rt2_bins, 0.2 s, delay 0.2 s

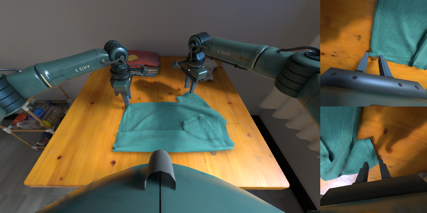R 593 -138 798, 0 1 -100, 89 46 1, 30. L 515 139 799, 0 0 -100, -100 0 0, 30. Base. Head 0 48. Camera 108 0 1205, 67 0 -74, 0 -100 0

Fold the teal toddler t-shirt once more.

0 128 128 119 128 128 128 186 129 127 119 128 128 128 186 128 128 128 128 128
